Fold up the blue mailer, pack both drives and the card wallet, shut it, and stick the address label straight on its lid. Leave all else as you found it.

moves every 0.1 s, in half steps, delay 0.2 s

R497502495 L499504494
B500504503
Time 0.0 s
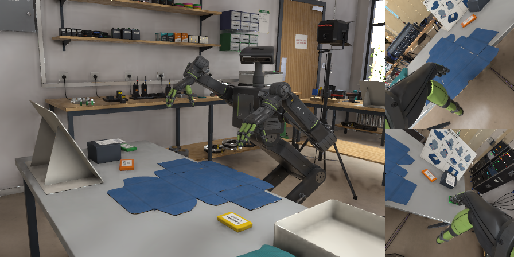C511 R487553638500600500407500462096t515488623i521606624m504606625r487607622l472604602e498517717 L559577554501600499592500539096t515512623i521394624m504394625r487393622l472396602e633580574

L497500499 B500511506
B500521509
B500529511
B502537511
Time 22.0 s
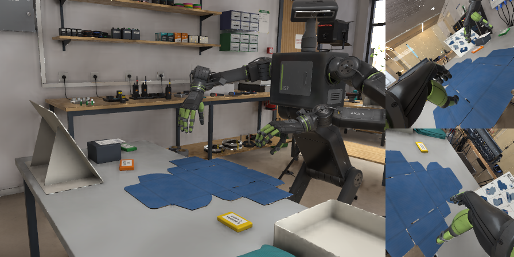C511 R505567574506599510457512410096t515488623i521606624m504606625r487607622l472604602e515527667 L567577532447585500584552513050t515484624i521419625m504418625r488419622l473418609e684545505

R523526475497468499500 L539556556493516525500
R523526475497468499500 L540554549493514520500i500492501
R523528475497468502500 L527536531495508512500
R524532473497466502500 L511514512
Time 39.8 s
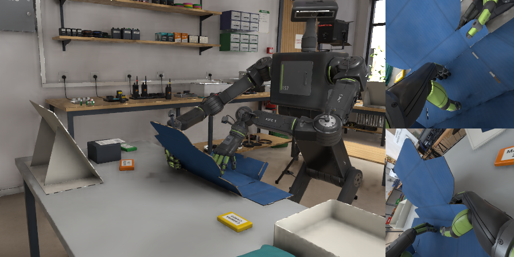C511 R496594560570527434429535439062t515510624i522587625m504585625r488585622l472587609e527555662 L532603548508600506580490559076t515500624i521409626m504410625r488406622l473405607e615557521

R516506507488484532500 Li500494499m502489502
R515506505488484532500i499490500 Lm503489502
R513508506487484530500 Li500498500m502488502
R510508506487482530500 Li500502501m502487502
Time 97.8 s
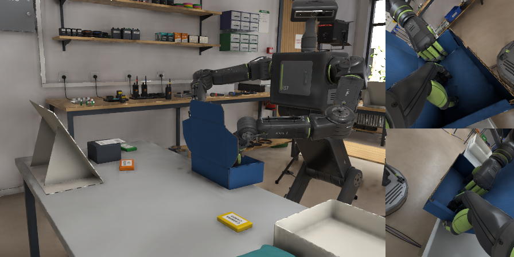C511 R521603573494599509552511415025t516528623i521568625m504569624r487567622l472569609e513523655 L535604536500600499553499415050t515486624i521421625m504421625r487421622l472418609e619548511

R499500503482500489500t501515496i499491498m500496499r500497500l500497500
R497500502482500489500t501516496i500490498m500495499
R498500504481500488500t501516495i500489497r500496499
R498500504482500489500t501517495i500489497m500495499r500496499l500498500
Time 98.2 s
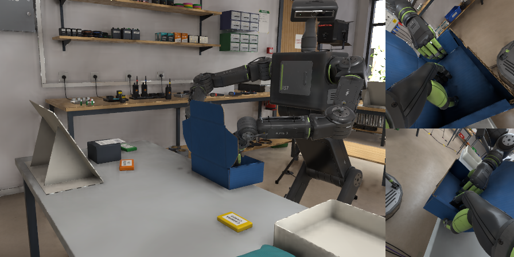C511 R520603574502600497553496415019t516532623i520566625m504566624r487566622l472566609e514528662 L535604536500600499553499415050t515486624i521421625m504420625r487421622l472418609e619548511

R498500501t501518494i500487496m500494498r501495499l500498500 Li501503501
R501500497495502499500m500494498
Rt502518494i499487496m500493498r501495498l500498500
R502498496497500499500t502519493i499488496
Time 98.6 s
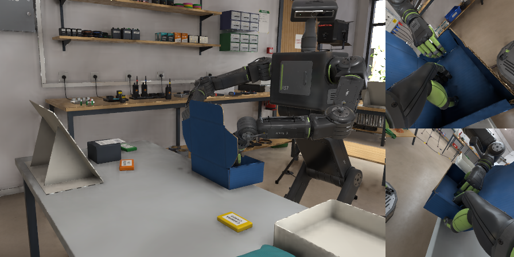C511 R520603575507599488552486416013t516536622i521563625m504564624r488563622l472564609e516532667 L535604536500600499553499415050t515486624i521421625m504420625r487421622l472418609e619548511

Rt502520492i499488495m500495498r500496499l500498500
Rt502520492i500490497m500496499r500499500l500498500
R505498493t501520492i499489496 Li500502500m500498501
Rt502522491i499488496m501496499r500498500l501498500
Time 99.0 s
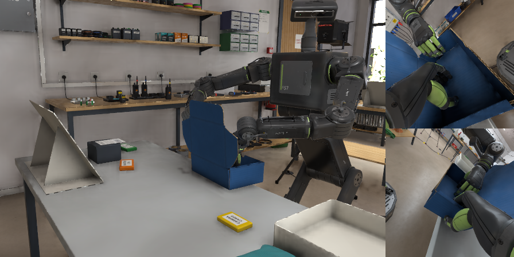C511 R520603575507599488552486416005t516539622i521558623m504559623r488560620l472562609e516533667 L535604536500600499553499415050t515486624i521421626m504421625r487421622l472418609e619548511

Rt502523490i499487495m501495498l501498500 Li500501500
Rt502524489
Rt502525488i500486494m500494498r500497499
Rt502526488l500498499
Rt502527487i499486494r500497499 L514518497i500501501
Rt503528486m500494497r500497499 L518492499
Rt503529486i499485494 L524460505
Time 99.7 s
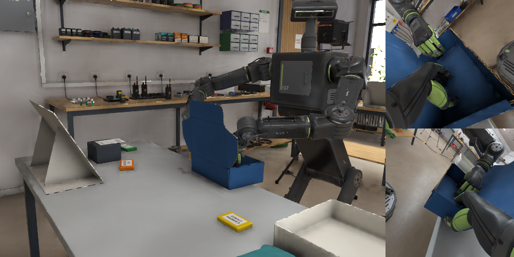C511 R520603575507599488552485416004t516539622i522557624m504558624r488559621l472560609e516533667 L535604536500600499553499415050t515486624i521421625m504421625r487421622l472418609e619548511

Ri499484493m500493497r500496499 L525428511i501500500
Rt502529485i499479491m500490496 L532414512i500499499m500502499
Rt502530484i499478490r501496499 L539414512
R500500500t502531484i500477490m501489495r501495498 L548420507502498499500t500495500i500506499m500506499r500505500l500504500e533468469
